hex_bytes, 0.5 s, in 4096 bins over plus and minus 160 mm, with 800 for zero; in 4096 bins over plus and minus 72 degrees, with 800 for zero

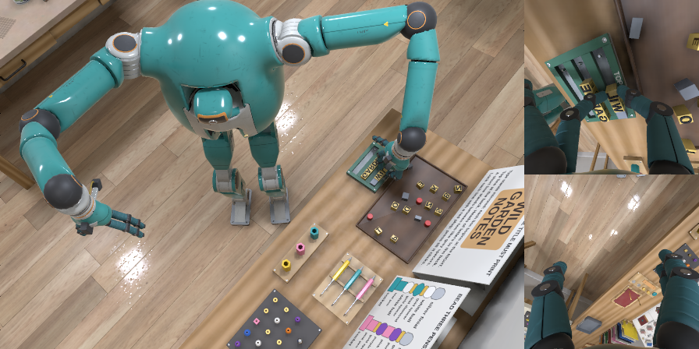R -500 1022 383, 0 100 0, 100 0 0, 126, tips 0 -75 146, 12 74 147, -12 74 147. L 235 1322 664, -15 98 13, 40 18 -90, 57, tips 0 16 146, 12 -103 128, -12 -13 148. Base. Camera 1361, -11 89 45, 99 12 0

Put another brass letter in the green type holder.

8008008008008008000008008008008008008008008008007EF7F780E7A6828801AA6800800800800800800800800800800800800
